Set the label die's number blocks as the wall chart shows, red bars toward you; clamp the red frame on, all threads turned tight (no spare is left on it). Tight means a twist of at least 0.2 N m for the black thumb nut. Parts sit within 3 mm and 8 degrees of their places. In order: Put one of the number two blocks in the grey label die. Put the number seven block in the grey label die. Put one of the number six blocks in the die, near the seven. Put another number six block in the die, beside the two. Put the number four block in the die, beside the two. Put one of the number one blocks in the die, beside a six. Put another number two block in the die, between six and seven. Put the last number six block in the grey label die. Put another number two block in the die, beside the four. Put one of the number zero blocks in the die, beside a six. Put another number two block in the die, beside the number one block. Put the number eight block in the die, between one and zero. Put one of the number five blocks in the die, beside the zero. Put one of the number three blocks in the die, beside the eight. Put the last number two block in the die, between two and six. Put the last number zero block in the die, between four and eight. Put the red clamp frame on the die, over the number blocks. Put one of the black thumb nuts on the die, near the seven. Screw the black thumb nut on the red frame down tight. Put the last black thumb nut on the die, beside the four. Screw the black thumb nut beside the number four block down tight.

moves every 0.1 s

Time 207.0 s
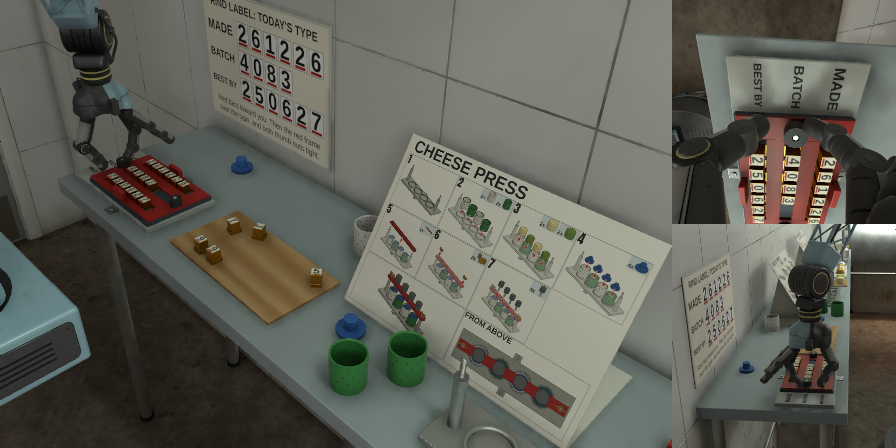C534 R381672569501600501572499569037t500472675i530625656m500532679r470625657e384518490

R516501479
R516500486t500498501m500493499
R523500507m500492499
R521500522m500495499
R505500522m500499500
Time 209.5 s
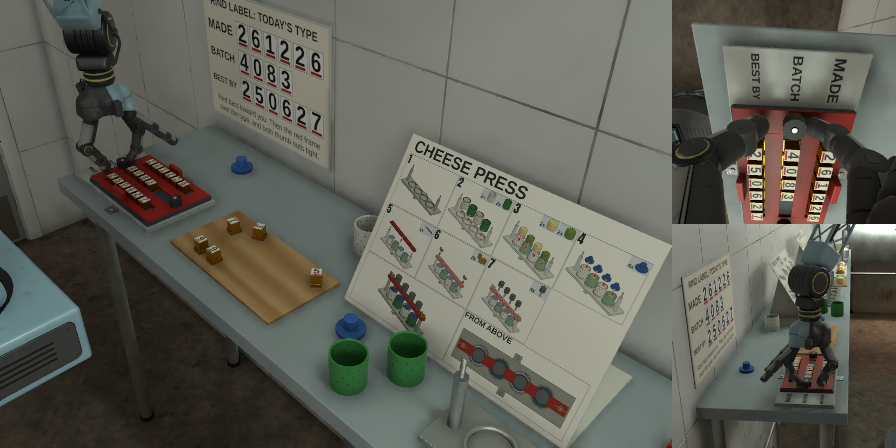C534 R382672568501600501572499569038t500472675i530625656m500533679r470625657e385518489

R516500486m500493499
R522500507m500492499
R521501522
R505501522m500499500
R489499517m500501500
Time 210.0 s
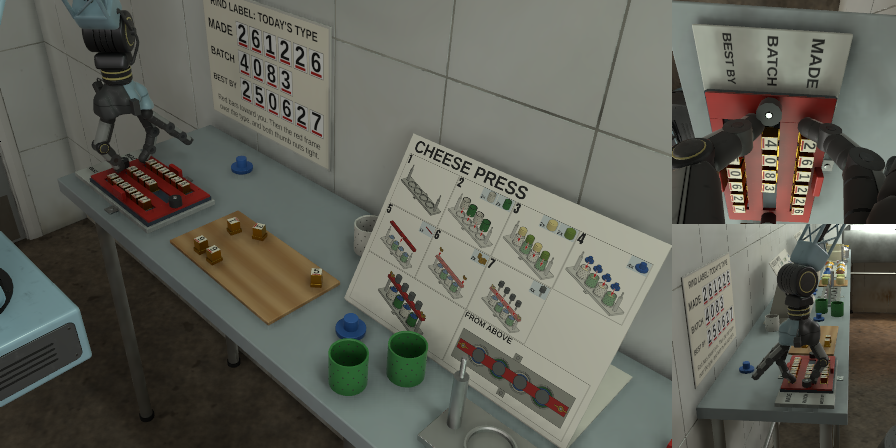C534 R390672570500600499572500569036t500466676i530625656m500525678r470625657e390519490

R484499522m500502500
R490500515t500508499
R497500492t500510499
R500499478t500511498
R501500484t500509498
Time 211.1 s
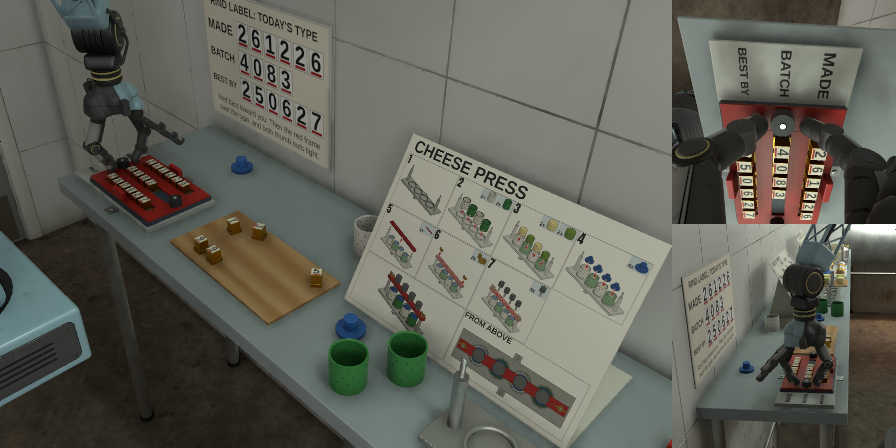C534 R386672570500600500572500569034t500470676i530625656m500527678r470625657e387519490

hold
hold
hold
R497500503
R492500506
R485500503
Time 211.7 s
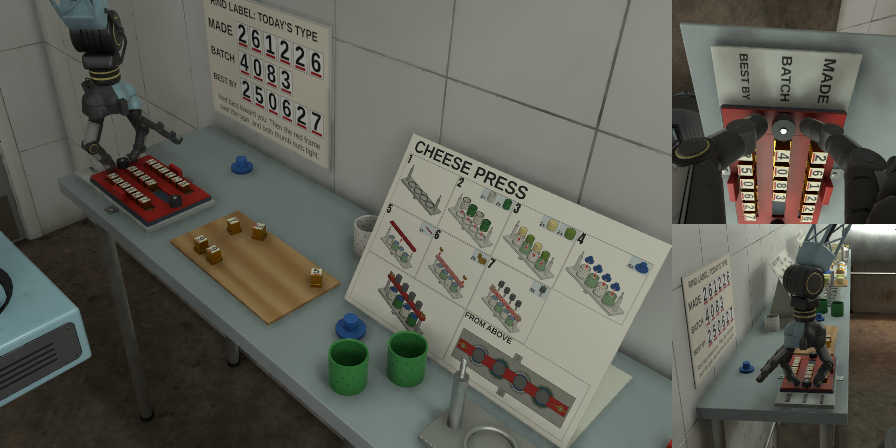C534 R384672571500600500572500569034t500470676i530625656m500527678r470625657e386520490

R482500497
R494500491
R509500488
R516500482
R516500480m500493499
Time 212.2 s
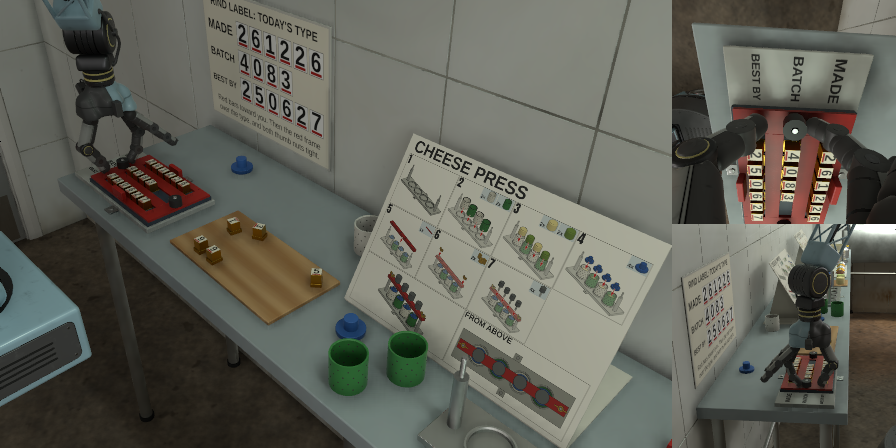C534 R383672567500600501572499569041t500470676i530625656m500534679r470625657e385517488

R520500497m500491499
R525500518m500491499
R513501523m500497500
R494500518m500501500
R484500519t500503499
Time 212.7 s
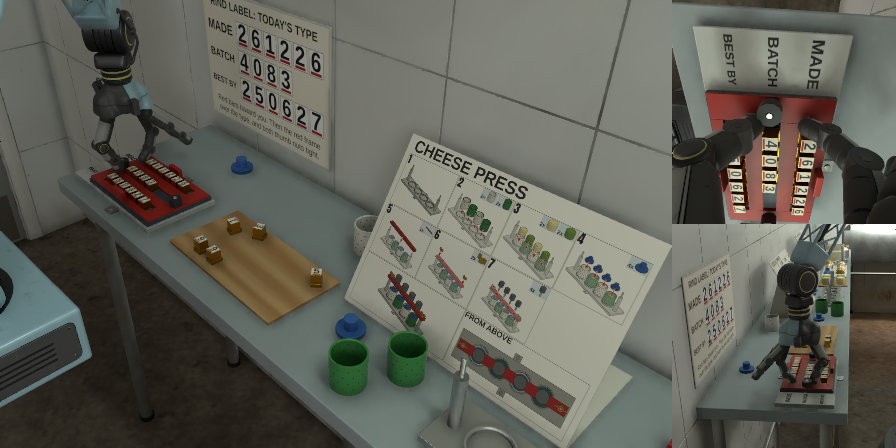C534 R389672571500600499572501569038t500465677i530625656m500526678r470625657e389520491

R484501521501501500500t500507499m500502500
R481501503t500509498
R477500482t500510498
R487500476t500505499
R506500481t500501500
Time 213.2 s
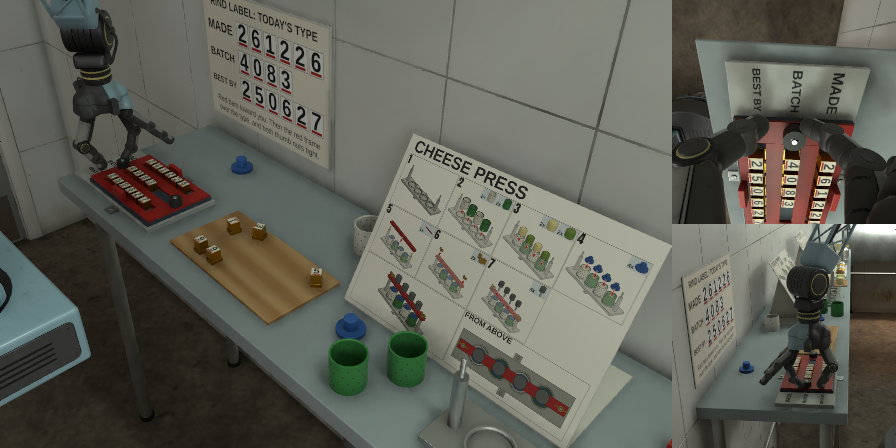C534 R380672570500600500572500569035t500472675i530625656m500530679r470625657e384519490

R516500481t500498500
R516500480m500494499
R520500497m500492498
R525501518m500491498
R513501524m500497499
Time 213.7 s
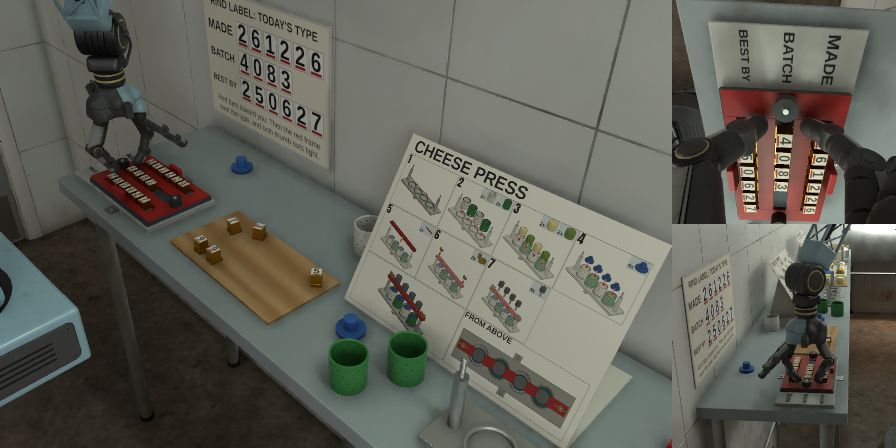C534 R390672568500600500572500569033t500471676i530625656m500527678r470625657e389518489

R494500519m500501500
R484499519t500503500
R484500521t500507499
R481500503t500509499
R476500482t500510499e490491492
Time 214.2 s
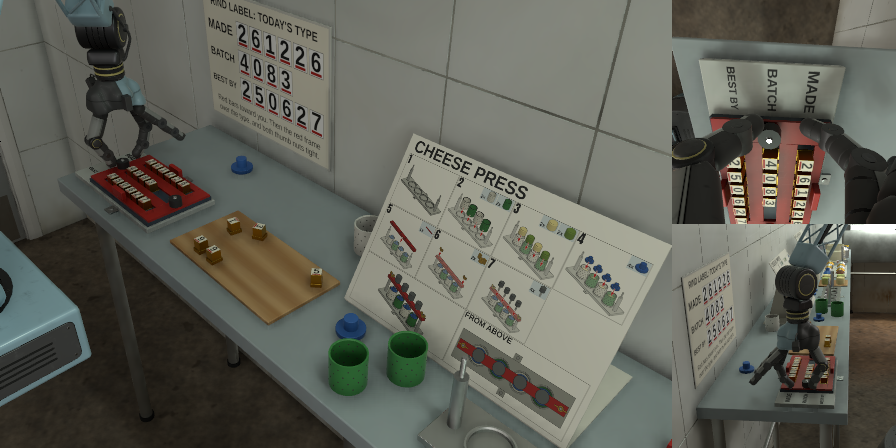C534 R385672576500600500572500569038t500466677i530625656m500527678r470625657e386522492

R487499476t500506499e496488490
R507500482t500501500
R517500482t500498500m500497500
R516500480m500493499
R520500497m500491499
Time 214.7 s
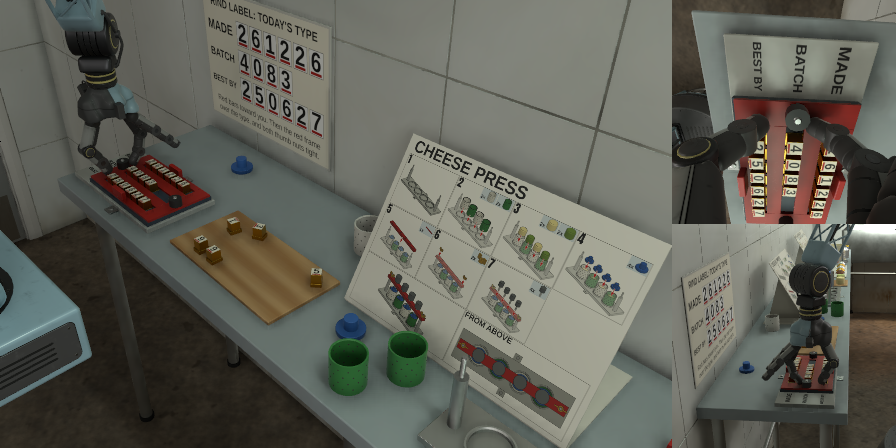C534 R384672566500600500572500569039t500472676i530625656m500534679r470625657e387516488

R524500518m500491499
R513501524m500498500
R494500518m500501500
R485499519
R484501521t500506499m500502500
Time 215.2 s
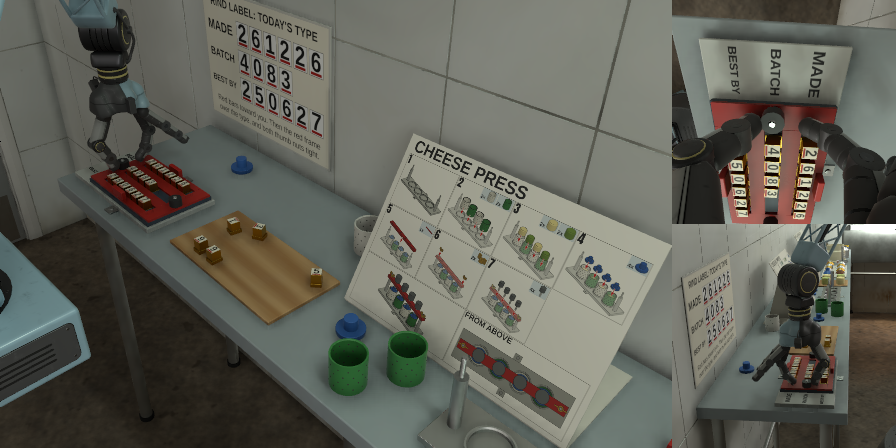C534 R388672572500600499572501569038t500464677i530625656m500526678r470625657e389521491

R481501503t500509498
R477500483t500509498
R488499476
R507499481t500501500
R516500482t500498501
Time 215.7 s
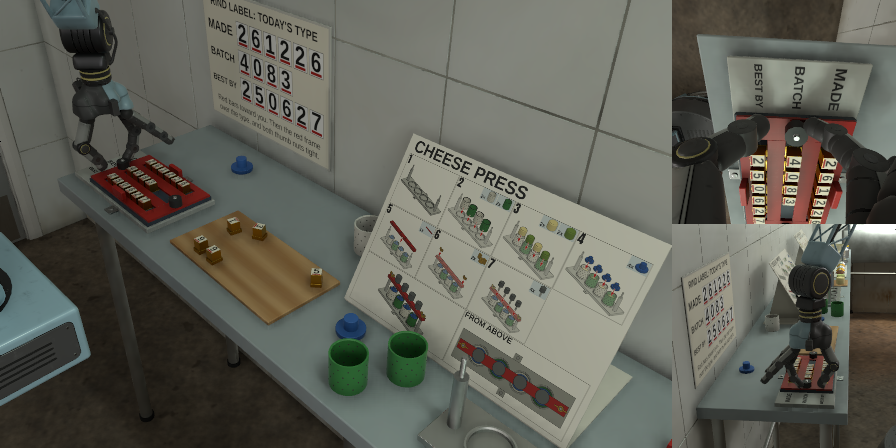C534 R381672569500600501572499569037t500472675i530625656m500533679r470625657e385518489

R516500481m500493499
R520500498m500491498
R525500517t500499500m500491498
R513501523m500497499
R494500518m500501501
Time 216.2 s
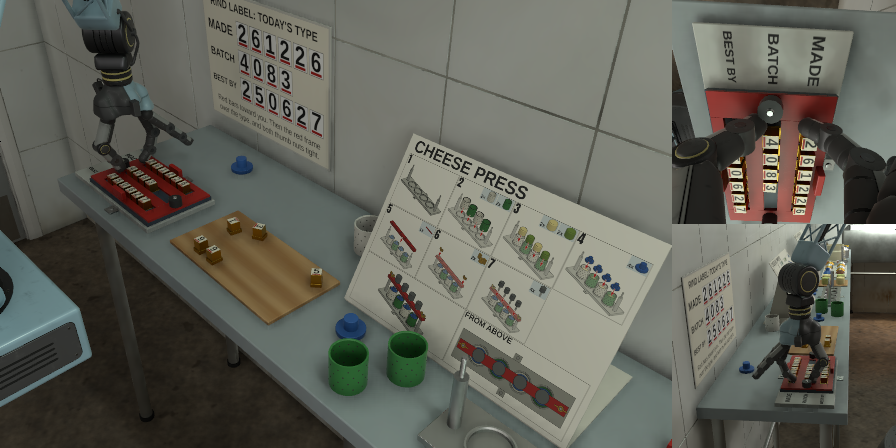C534 R391672570500600499572501569035t500468676i530625656m500525677r470625657e391519490

R484499519
R484500522501499500500t500506499
R491501506501489500500t500509498m500501500
R499501485500477500500t500510498
R501501481501471500500t500509498
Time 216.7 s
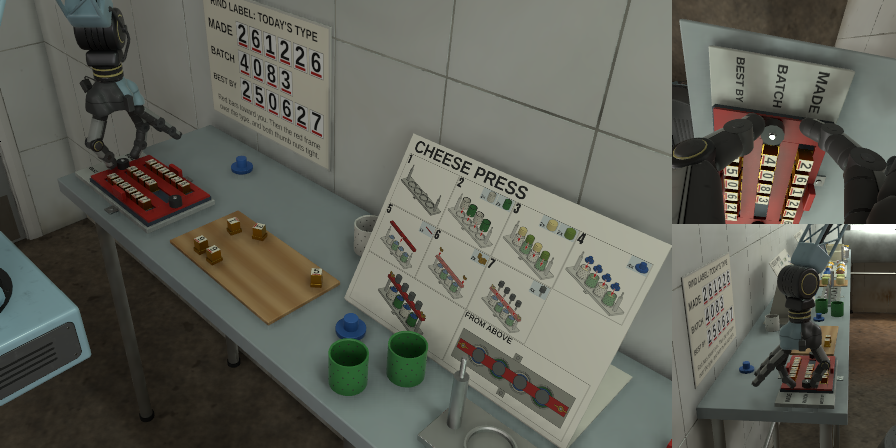C534 R385672574500600500564500577037t500467676i530625656m500527678r470625657e390521491

R502501489500472500500
R500501496500482500500t500505499
Rt500501500
Rt500498500
Rt500497501
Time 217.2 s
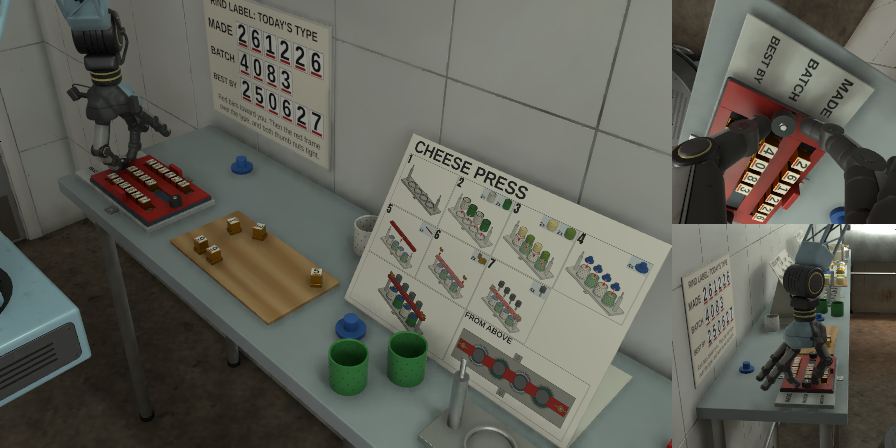C534 R385672570500600500537500593032t500473675i530625656m500528678r470625657e393519490

R500500499t500500501m500499500
Rt500504501m500495500
Rm500492500
Rt500505500m500495500
Rt500506500m500499500
Rt500505498i500499501m500492497r500499501
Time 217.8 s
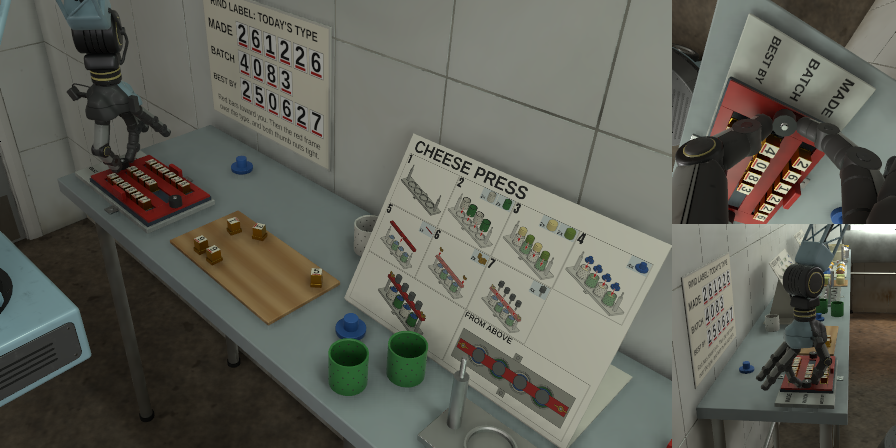C534 R385672570500600500537500593024t500476676i530625656m500524678r470625657e393519490

Rt500515494i500494506m500476490r500496504
Rt500524489i500493506m500463482r500493506
R500501500500501500500t500526488i500493506m500460479r500492507
R500500500500506500500t500526488i500492506r500492506
R500500500500513500500i500492506r500492506
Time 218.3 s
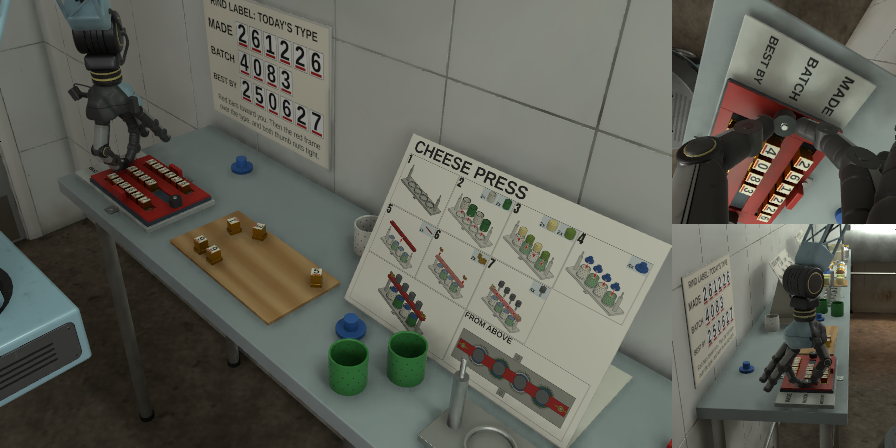C534 R385672570500600500540500592020t500478675i530617663m500521677r470617664e393519490

R500500500500517500500i500492506r500492506
R499500500500517500500i500492505m500461480r500492505
R499500501500517500500i500492505r500493504
R499500501500517500500i500493504r500497502
R499500502501513500500i500493504r500495503
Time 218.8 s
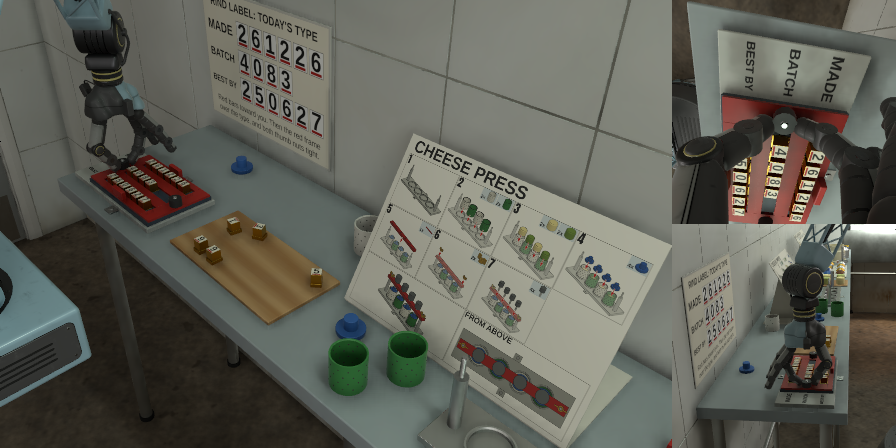C534 R386672569500600499566501575019t500478675i530604672m500520677r470606671e389519490

R498500502501509500500
R500500500500499500500i500495503r500497502
Ri500496502r500498501
hold
Rr500500499
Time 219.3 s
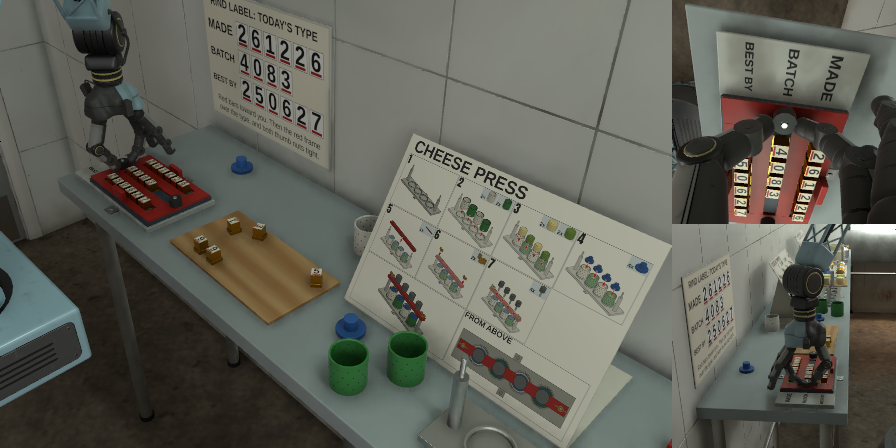C534 R386672569500600499566501575019t500478675i530598675m500520677r470601674e389519490

Ri500499500r500499500
Rt500522490i500499500m500467484
Rt500510497m500485495
Rt500499500i500501500m500499500
Rm500501500
Rt500499500
hold
R500500500500501500500t500498500m500501500
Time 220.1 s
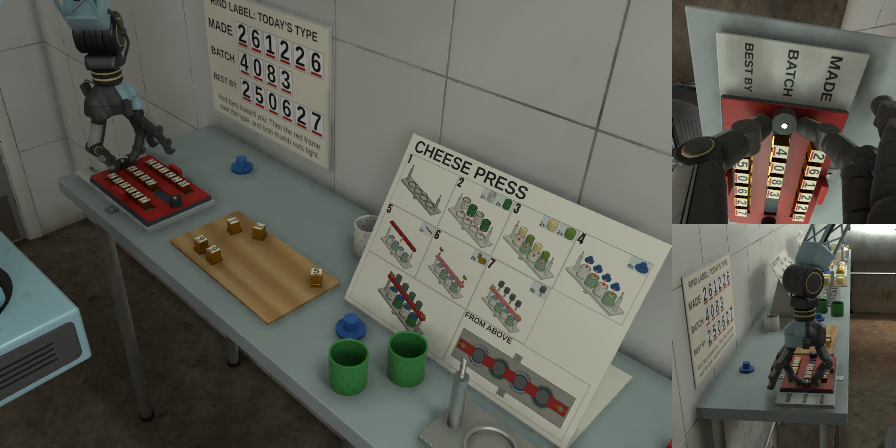C534 R386672569500600499566501575024t500476676i530598676m500523678r470601674e389519490

Rt500493500i500506497m500506500r500506497
Rt500488500i500515491m500511500r500514491
Rt500484499i500520487m500513500r500516489
Rt500481499i500518487m500513500r500514490
Rt500489500i500512490m500511501r500511491
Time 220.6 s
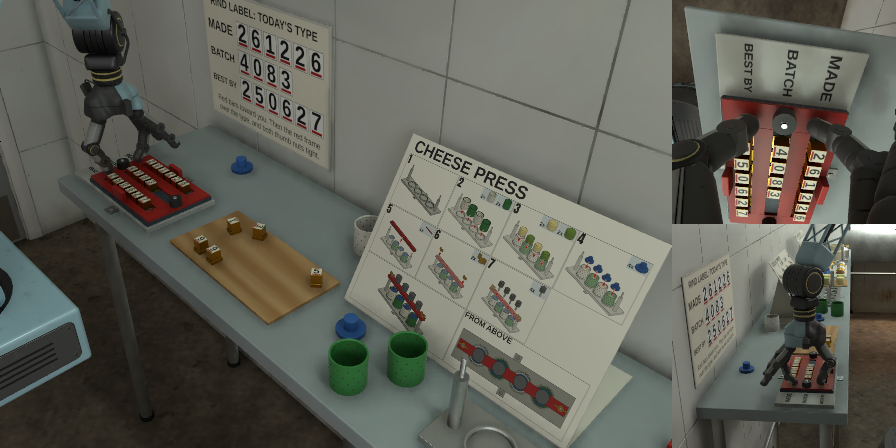C534 R386672569500600500567500574055t500458675i530618663m500537678r470618663e389519490

Rt500496500i500508493m500509500r500508494
Ri500505496m500507501r500505496
Rr500503498
R500490499i500501499
R499476498
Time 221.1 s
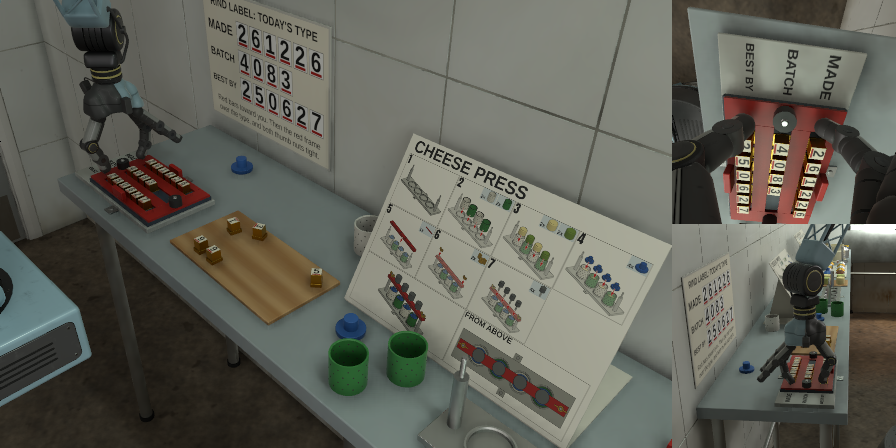C534 R386670569500600500567500574065t500456675i530624658m500544679r470624657e389518489

R492460491m500498500
R483450483m500496499
R476448479
R474451478
R479461481m500499500
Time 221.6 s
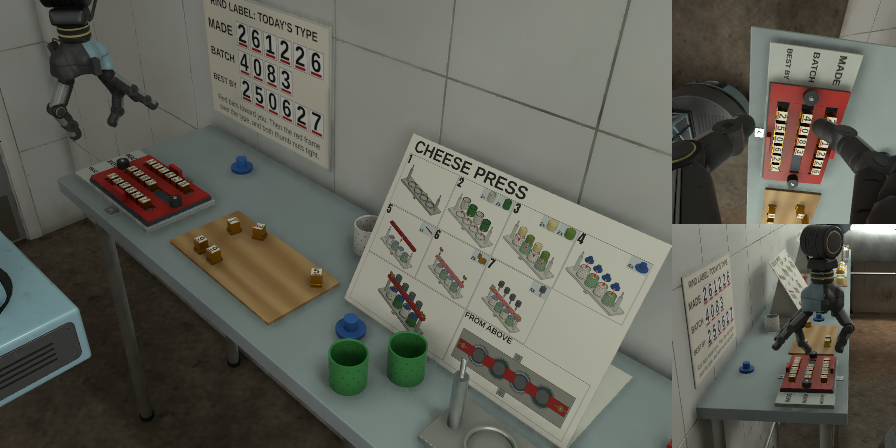C534 R376645560500600500567500574061t500456675i530624657m500541678r470624657e385503473

R484472486
R491486492
hold
R500499500
hold
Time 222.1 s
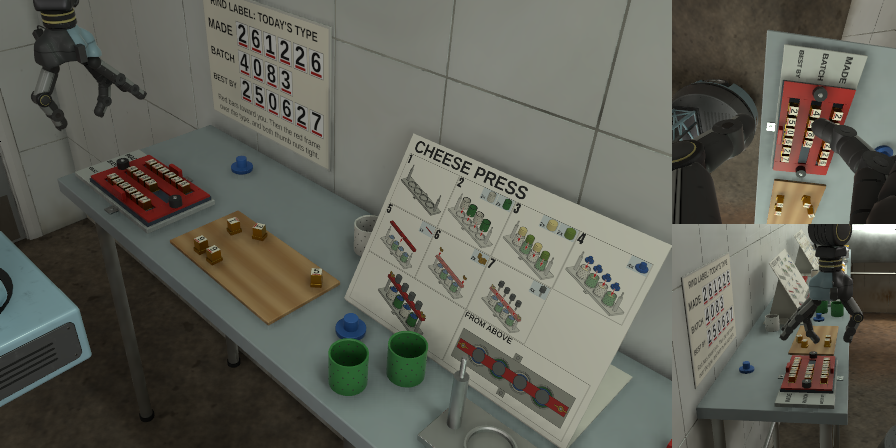C534 R373640558500600500567500574061t500457675i530624657m500541678r470625657e383499468

hold
hold
hold
hold
hold
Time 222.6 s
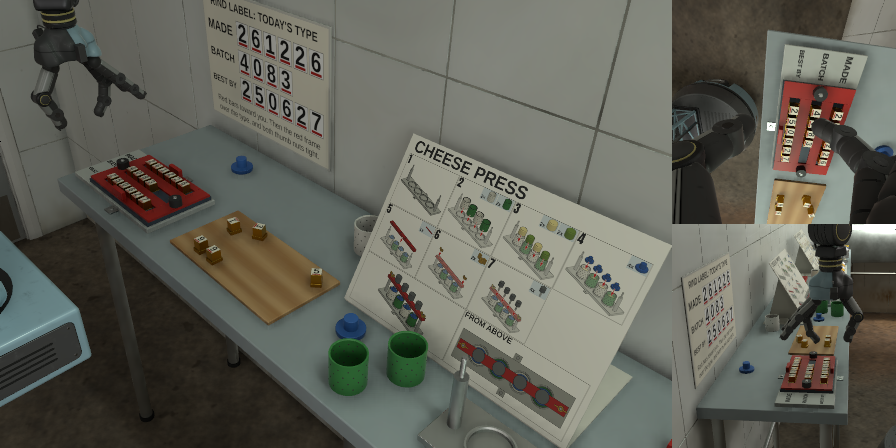C534 R373640558500600499567501574061t500456675i530624657m500541678r470624657e383499468

hold
hold
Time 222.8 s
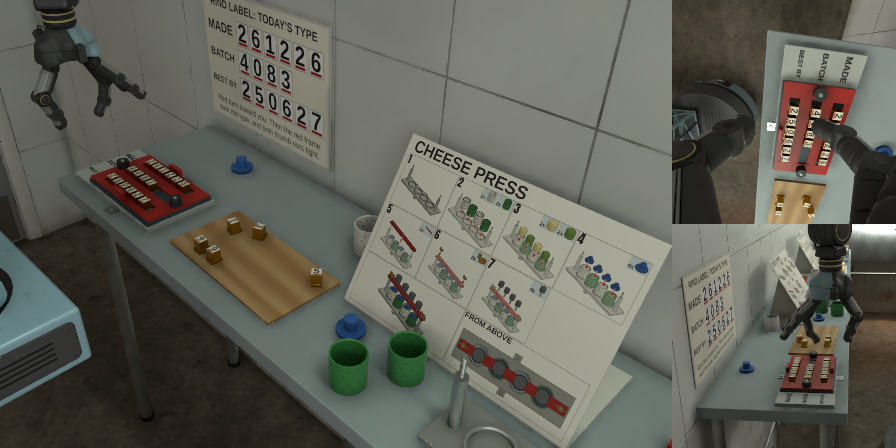C534 R373640558500600499567501574061t500457675i530624657m500541678r470624657e383499468

R500500500
done
